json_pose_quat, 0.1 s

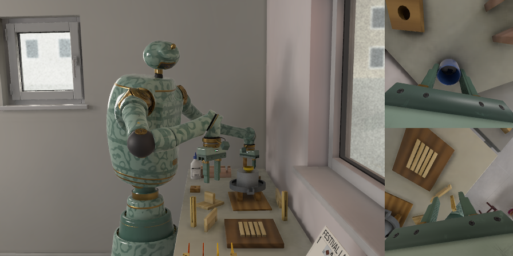R 401 -283 215, 0 -4 -100, -47 -88 3, 46. L 400 622 28, 1 0 -100, -90 44 0, 48. Base. Camera 748 -1625 597, -30 95 -14, 96 30 -2
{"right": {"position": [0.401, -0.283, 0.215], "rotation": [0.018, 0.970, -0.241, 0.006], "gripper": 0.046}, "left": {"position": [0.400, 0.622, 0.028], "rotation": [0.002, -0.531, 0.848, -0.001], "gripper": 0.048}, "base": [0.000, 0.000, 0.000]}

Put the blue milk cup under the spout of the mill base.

{"left": {"position": [0.400, 0.621, 0.034], "rotation": [0.003, -0.531, 0.847, -0.002], "gripper": 0.041}}
